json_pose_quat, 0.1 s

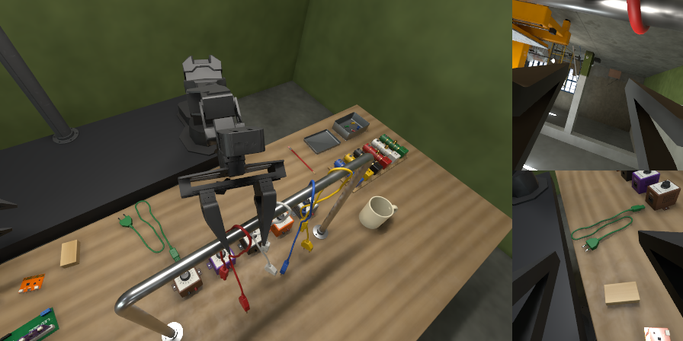R 246 -118 216, 20 88 -43, 98 -18 9, 66. L 658 256 445, 85 -27 -46, 28 96 -5, 48. Camera 763 170 782, -47 40 -79, 56 82 8
{"right": {"position": [0.246, -0.118, 0.216], "rotation": [0.314, -0.634, -0.557, -0.434], "gripper": 0.066}, "left": {"position": [0.658, 0.256, 0.445], "rotation": [0.511, 0.111, 0.847, -0.094], "gripper": 0.048}}

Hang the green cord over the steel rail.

{"left": {"position": [0.637, 0.265, 0.460], "rotation": [0.502, 0.130, 0.851, -0.079]}}
